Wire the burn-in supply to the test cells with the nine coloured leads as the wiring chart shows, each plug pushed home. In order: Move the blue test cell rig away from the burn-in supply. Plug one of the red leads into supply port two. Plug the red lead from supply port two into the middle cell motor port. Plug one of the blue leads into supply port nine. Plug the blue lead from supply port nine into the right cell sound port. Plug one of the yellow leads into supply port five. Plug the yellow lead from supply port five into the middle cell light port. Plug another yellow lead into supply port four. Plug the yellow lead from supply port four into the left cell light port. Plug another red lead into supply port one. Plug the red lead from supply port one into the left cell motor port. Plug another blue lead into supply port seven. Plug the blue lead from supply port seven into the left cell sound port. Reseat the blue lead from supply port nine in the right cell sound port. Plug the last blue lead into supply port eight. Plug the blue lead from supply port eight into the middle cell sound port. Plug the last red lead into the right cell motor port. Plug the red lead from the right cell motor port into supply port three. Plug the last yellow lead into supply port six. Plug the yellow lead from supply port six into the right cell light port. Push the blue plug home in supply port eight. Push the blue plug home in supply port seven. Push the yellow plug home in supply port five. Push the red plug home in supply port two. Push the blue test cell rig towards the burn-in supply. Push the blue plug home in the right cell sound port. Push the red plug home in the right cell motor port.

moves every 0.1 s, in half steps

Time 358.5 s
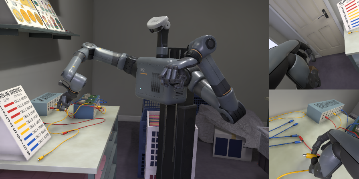C509 R401594638470593480461508592000t517533607i525554609m506545563r486543557e428510701 L536537516483598491585519549010t518472607i526435609m506456575r487460567e613566559

R508500452498492499500 B500500477
R510500454500492500500e495498461 B500500477
R510500454500490500500e497496459 L503500499 B500500478
R510500454500490500500 B500500479
R509500455500490500500 L504500501500498500500 B500500480
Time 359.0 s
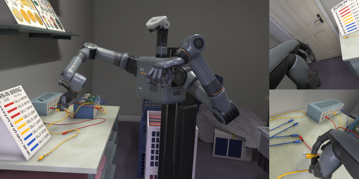C509 R401594637470593480461508592000t517533607i525554609m506545563r486543557e430510701 L524537518483598492589519542010t518472607i526435609m506456575r487460567e604566554

R509498455500490500500 L504500501 B500500480
R507498458499492502500 B500500481
R507500461499492502500 L506498499 B500500483
R507500461500492500500 L507498497 B500500485
R509500462500494500500 L508500498500498500500 B500500486
